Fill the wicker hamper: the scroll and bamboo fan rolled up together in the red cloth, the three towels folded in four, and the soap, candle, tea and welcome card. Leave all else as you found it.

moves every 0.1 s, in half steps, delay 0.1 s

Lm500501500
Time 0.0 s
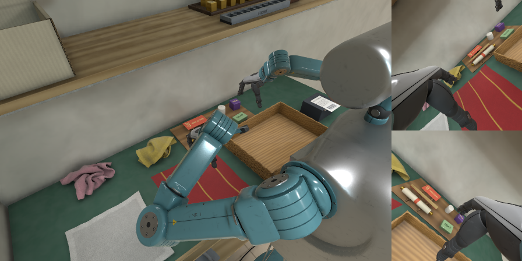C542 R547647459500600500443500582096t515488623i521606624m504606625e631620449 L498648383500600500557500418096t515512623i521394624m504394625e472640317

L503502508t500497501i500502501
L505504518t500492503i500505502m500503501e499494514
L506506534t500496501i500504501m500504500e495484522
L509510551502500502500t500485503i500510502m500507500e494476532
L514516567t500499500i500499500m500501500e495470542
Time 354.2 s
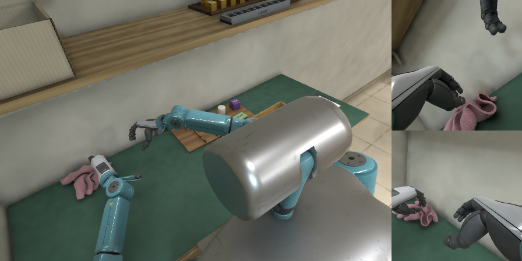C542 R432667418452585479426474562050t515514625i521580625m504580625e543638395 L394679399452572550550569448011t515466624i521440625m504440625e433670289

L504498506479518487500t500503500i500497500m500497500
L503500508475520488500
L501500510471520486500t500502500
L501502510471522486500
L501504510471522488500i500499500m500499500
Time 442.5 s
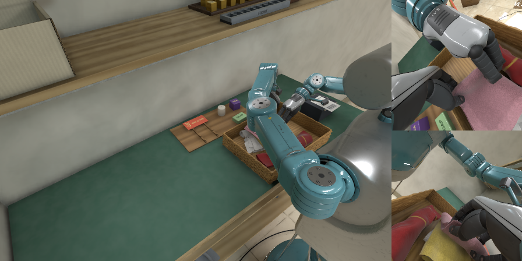C542 R583674447464590475426456449006t516539623i521560625m505560625e686646458 L570676465464590475426457449007t516462623i520441625m504439624e547622399

R512514507502500496500e508492499 L512514507502500498500
R508510505502500498500 L508510505502500498500
R506506504 L506506506502500498500
R502504502 L502504502
hold
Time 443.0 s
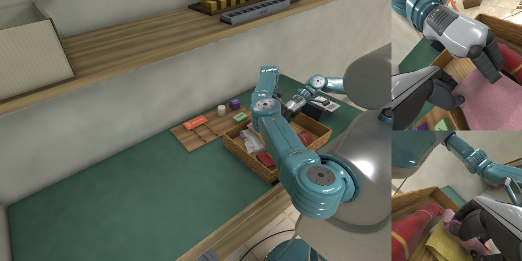C542 R586677448466591477425459448006t516539623i521560625m505560625e687645458 L572679466466591477425459448007t516462623i520441625m504439624e549624399

hold
hold
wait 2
L500498502
R502498500502500498500t501514495 L502498502500500498500
Rt501510497i499490497m500496499 Lt501489496i500508497
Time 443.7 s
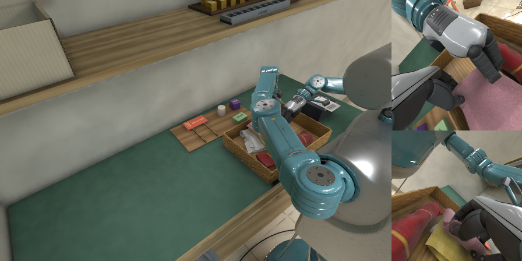C542 R586677449466591477425459448006t516539623i521560625m505560625e687645458 L572679467466591477425459448007t516462623i520441625m504439624e550623400

R502498502t500499500i500497499m500500499 L502498500t500500499i500501500m500499500
Rt500492501i500503500m500503500 L502498502502500500500t499507501i501497501m500497501
R502498502i500502500m500502500 L502498502t499508502i500496501
R502498500500500498500t500489501i500507500m499506500 L500498502502500498500t499511501i500493500m500495500
R502498500t500494501i500503500m500503500 Lt500507501i500496500m500498500
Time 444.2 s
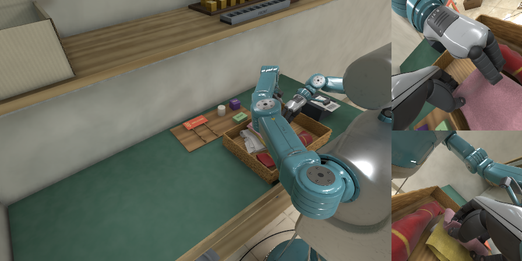C542 R587676449467592477425460448015t515533624i521562625m505562625e687644458 L573679467467592477425460448015t515468624i521437626m504437625e549623399

R500498502t500493500i500507500m500507500 L502498500t500507500i500494500m500494500
R502496502502500500500t500499500i500502500m500502500 L502498500t500501500i500499500m500498500
Rt500494500i500506500m500507500 L502498502t500505500i500494500m500493500
Rt500498500i500501500m500502500 L502498502500500498500t500500499i500499500m500499500
R502498502500500498500t500493500i500506500m500507500 L502498502t500506500i500494500m500494500
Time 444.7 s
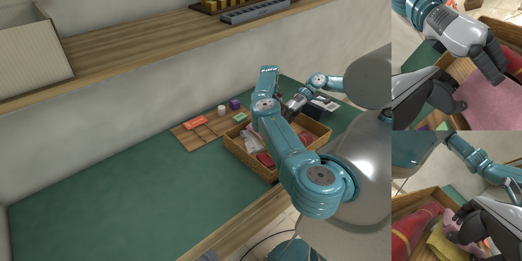C542 R587676449468592478424461447032t515524625i521570625m504570625e688644458 L573678467468592478424461447032t515477625i521430626m504429625e549623400

Rt500498500i500502500m500501500 Lt500501500i500499500m500499500
R502498502t500494500i500507500m500506500 L502496500502500500500t500507500i500494500m500494500
Rt500494500i500506500m500506500 Lt500507500i500494500m500494500
R500498500502500500500
R500500500 L500500502
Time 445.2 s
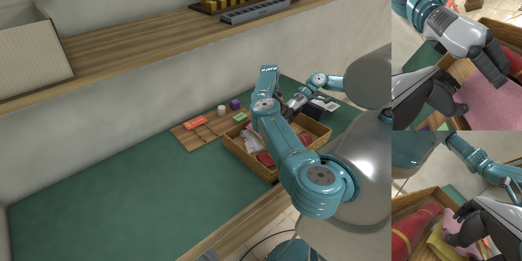C542 R587675449469592478424462447047t515516625i521578626m504578625e688643458 L574678467469593479424462447046t515484624i521423626m504423625e548623399

hold
hold
hold
hold
hold
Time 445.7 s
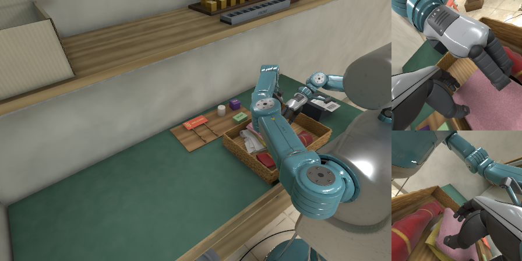C542 R587675449469593479424462447050t515515625i521579625m504580625e688643458 L574678468469593479424462447049t515486625i521421626m504421625e549623399

R502496502500500498500t500499500i500501500 L502496500500500498500i500499500m500499500
R502490502502500496500t500498500i500502500m500501500 L502492500502500496500t501501500i500498500m500498500
R504484504504500496500m500502500 L502484502504500496500t501502500
R506478504504500494500t500498500i500502500 L502478502504500494500i500498500m500498500
R506472504505500492500t500498500i500502500m500502500 L502472502505500492500t500502500i500498500m500498500e474484496
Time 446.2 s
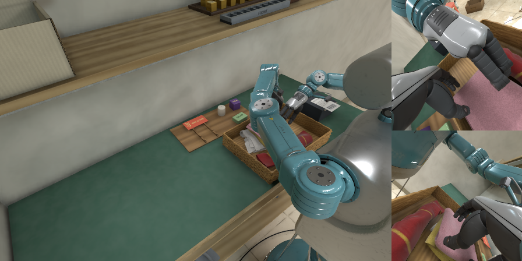C542 R588673450471594480423465447052t515513625i521580625m504580625e688642459 L574676468471593480423464447052t515487625i521420626m504419625e547623399

R502468502507500489500t500498500i500502500m500502500 L500468500507500489500t500502500i500498500m500498500e464480494
R500466500507502488500 L496466498507498488500e457484491
R498468498507502488500i500501500 L494468496507498488500i500499500m500499500
R498474498507504489500t500499500 L492470497509496489500t500501500
R498478500505504490500 L492474495507496491500e461490487
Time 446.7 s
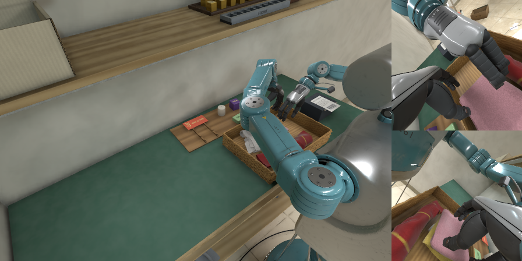C542 R589665451481597487419477446057t515511625i521583625m504583625e685636462 L574667468481597487421476444056t515489625i521417626m504417625e536619397

R500484500503502492500 L494482494505498492500e469488488
R498488500504502496500 L496488496504498494500e479488491
hold
R500498498500500498500
hold
